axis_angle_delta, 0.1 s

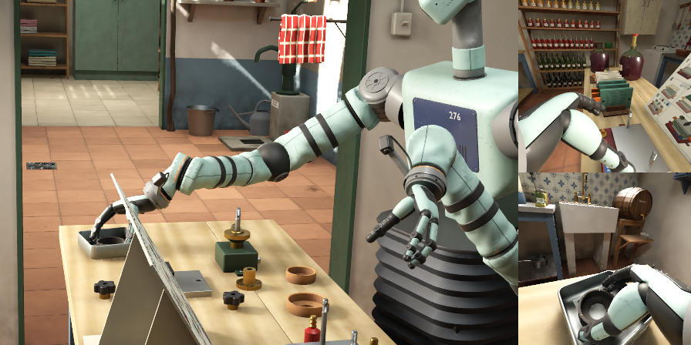R 735 -296 26, 53 32 -78, 51 -86 0, 68, tips 13 -1 105, 18 80 105, 3 80 106. L 574 375 191, 71 -7 -70, -10 -100 0, 81, tips 13 10 103, 18 -89 104, 3 -90 105. Base. Camera 1381 1291 571, -52 -83 -23, -85 52 5

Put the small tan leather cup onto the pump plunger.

right position: -0.4 -0.3 1.6; thumb: 0.0 0.0 0.0; index: 0.0 0.0 0.0; middle: 0.0 0.0 0.0
left position: 0.0 0.0 0.0; rotation: -0.51 -0.74 -0.43 0.2; thumb: 0.0 0.0 0.0; index: 0.0 0.0 0.0; middle: 0.0 0.0 0.0
base: 0.0 0.0 0.0
